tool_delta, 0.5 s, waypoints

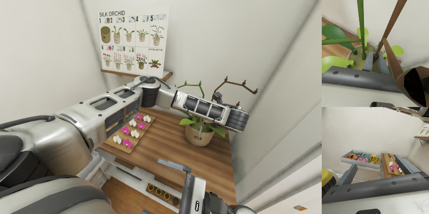R -15 342 115, -94 -2 34, 31 -42 85, 110. L 235 341 417, 4 57 82, 100 0 -5, 14. Base. Head 33 35. Camera 521, 0 57 82, 100 0 0

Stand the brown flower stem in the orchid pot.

R500500500 L495501504499500501486 B500500500
